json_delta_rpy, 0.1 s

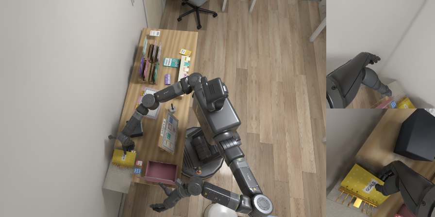R 609 -74 32, 33 56 -76, -39 -65 -65, 18, tips 15 30 124, 21 63 126, 4 64 125, -13 64 122, -27 66 109. L 465 326 464, 62 -54 -58, -64 -77 3, 96, tips 15 12 123, 21 -106 124, 4 -106 125, -13 -107 122, -28 -104 102. Base. Camera 385 420 1705, -8 -40 -91, -94 33 -6

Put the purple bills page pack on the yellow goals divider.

{"right": {"position": {"x": -3.8, "y": -5.8, "z": 7.6}}, "left": {"position": {"x": -0.1, "y": -0.6, "z": 0.2}}}
